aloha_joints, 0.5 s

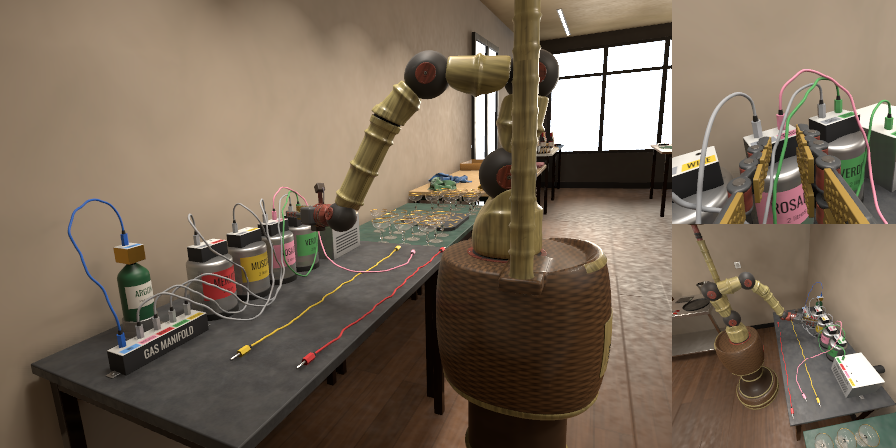R joints -13 -12 86 77 -133 64 -18, 682 -33 1012, 88 -47 -9, -47 -88 -5, 27. Torso joints 208. Base. Camera -141 1105 1265, 50 -84 -21, -87 -50 -6
[-0.232, -0.210, 1.496, 1.350, -2.321, 1.115, -0.308, 0.20, 0.208, 0.000, 0.000, 0.000]

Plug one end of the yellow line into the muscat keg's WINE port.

[-0.579, -0.290, 1.263, 1.534, -1.531, 1.006, -0.489, 0.21, 0.208, 0.000, 0.000, 0.000]
